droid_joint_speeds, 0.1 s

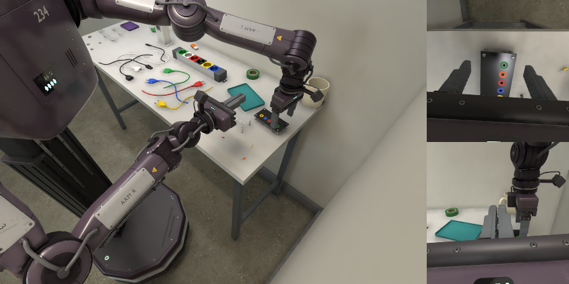R joints 32 22 -74 99 18 -11 -150, 513 164 991, 65 76 0, 76 -65 8, 2. L joints 82 1 -127 13 -71 34 67, 663 228 858, 0 0 -100, -68 -73 0, 80. Torso joints 750. Camera 523 -361 1416, -12 63 -77, 99 13 -5

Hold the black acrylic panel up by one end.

[0.00, 0.00, 0.00, 0.00, 0.00, 0.00, 0.00, 0.97, -0.01, 0.00, -0.08, 0.02, 0.06, 0.07, 0.06, 0.27, 0.000]
